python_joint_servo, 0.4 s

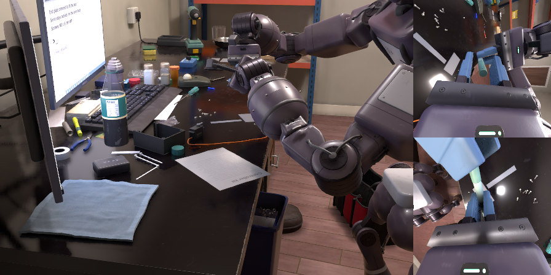R joints 83 59 -30 116 -95 88 -13, 679 -116 879, 2 46 -89, 98 -18 -7, 10. L joints 77 41 -32 113 -103 44 -138, 697 -51 907, 19 -94 -27, -44 -33 84, 35. Torso joints 68. Camera 742 1308 1247, 3 -93 -37, -100 -3 0
right.servo_j([1.448, 1.028, -0.516, 2.016, -1.649, 1.534, -0.229])
right.gripper.move(0.010)
left.servo_j([1.351, 0.724, -0.553, 1.964, -1.791, 0.761, -2.417])
left.gripper.move(0.035)
torso.move(0.068)

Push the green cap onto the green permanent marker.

right.servo_j([1.441, 1.039, -0.515, 1.998, -1.645, 1.536, -0.256])
right.gripper.move(0.000)
left.servo_j([1.325, 0.771, -0.521, 2.001, -1.749, 0.767, -2.428])
